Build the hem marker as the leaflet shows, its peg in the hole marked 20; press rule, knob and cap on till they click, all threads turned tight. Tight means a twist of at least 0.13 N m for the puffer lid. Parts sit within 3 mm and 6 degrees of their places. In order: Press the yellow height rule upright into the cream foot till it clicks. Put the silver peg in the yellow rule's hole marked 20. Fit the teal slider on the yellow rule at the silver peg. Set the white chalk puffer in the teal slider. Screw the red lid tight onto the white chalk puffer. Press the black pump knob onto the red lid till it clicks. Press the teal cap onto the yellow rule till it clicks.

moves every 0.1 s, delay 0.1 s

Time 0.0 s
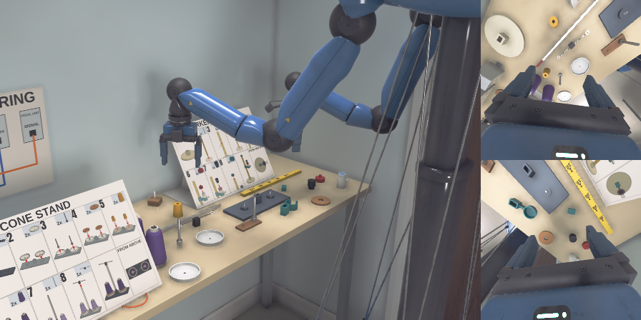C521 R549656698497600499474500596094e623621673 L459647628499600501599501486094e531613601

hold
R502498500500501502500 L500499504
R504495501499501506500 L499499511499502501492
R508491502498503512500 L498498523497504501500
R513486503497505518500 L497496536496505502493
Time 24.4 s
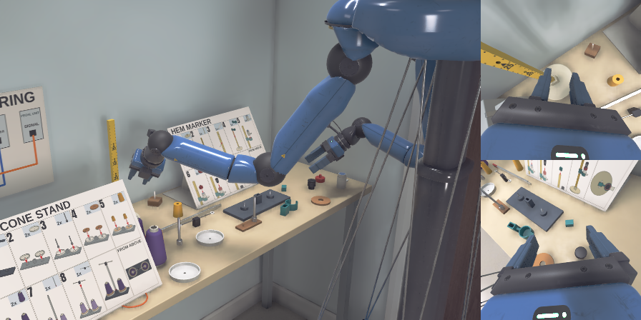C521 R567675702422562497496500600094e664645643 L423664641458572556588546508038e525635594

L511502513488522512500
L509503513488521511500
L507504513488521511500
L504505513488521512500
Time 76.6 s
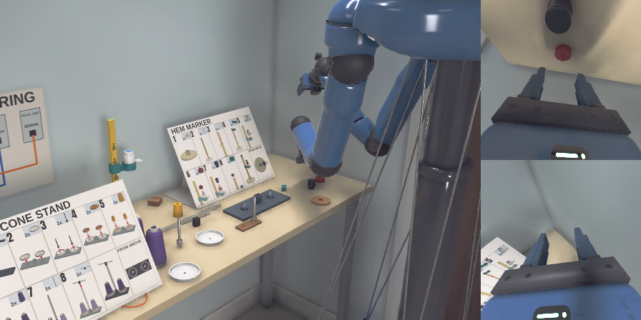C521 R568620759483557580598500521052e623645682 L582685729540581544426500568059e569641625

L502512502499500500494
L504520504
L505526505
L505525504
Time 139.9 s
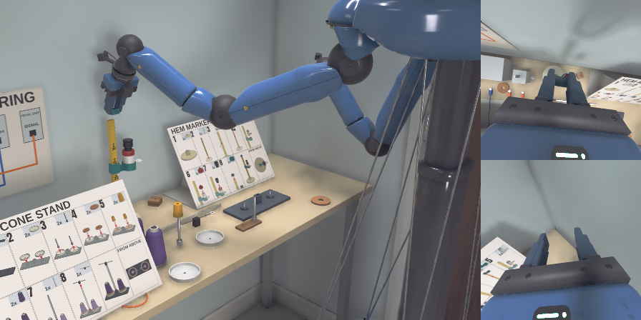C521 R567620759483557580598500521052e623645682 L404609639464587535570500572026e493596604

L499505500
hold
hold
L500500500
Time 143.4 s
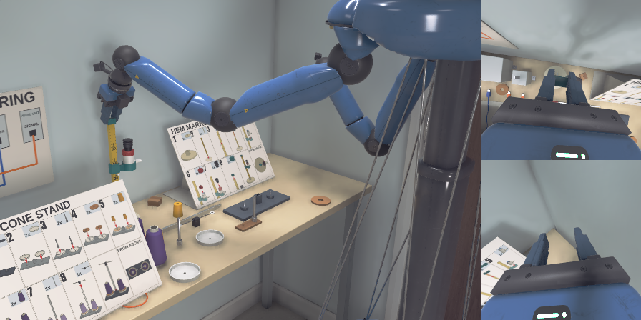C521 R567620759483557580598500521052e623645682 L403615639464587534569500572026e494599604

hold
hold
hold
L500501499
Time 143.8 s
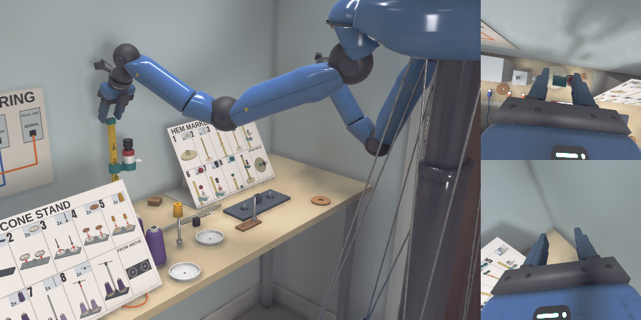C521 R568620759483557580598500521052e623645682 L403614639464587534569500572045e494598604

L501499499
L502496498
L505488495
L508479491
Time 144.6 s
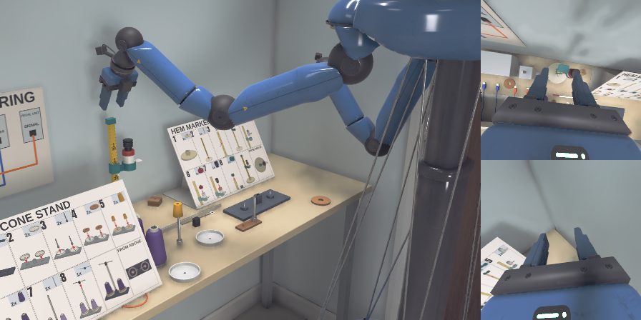C521 R568620759483557580598500521052e623645682 L408597627464587534569500572069e492596599

L501479472500500500518
L500485481
L501492490
L500497496
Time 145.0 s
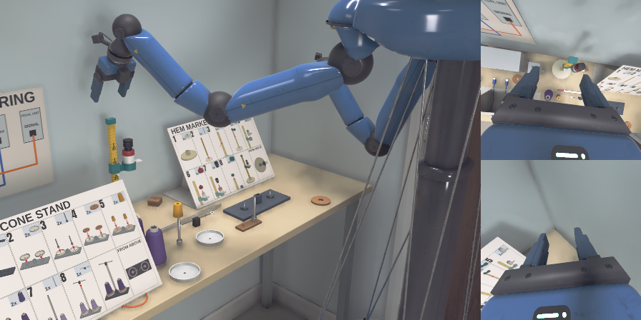C521 R568620758483557580598500521052e623645682 L409591620464587534569500572080e490592594

hold
hold
hold
hold
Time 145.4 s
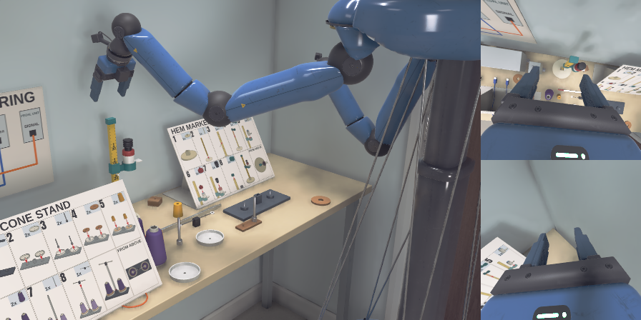C521 R568620759483557580598500521052e623645682 L408591620464587534569500572080e490592594

hold
hold
hold
hold
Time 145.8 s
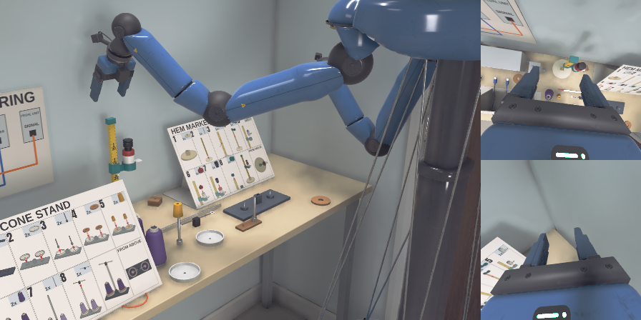C521 R568620759483557580598500521052e623645682 L408591620464587534569500572080e490592594

hold
hold
hold
hold
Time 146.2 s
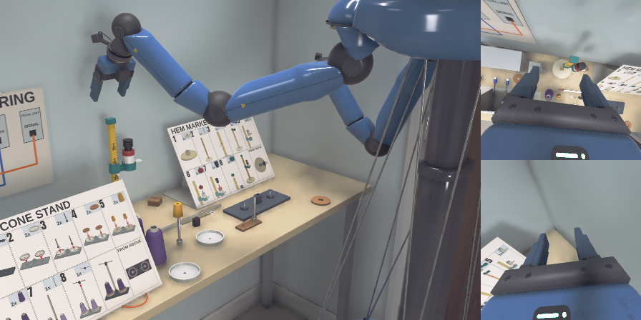C521 R568620759483557580598500521052e623645682 L408591620464587534569500572080e490592594

done
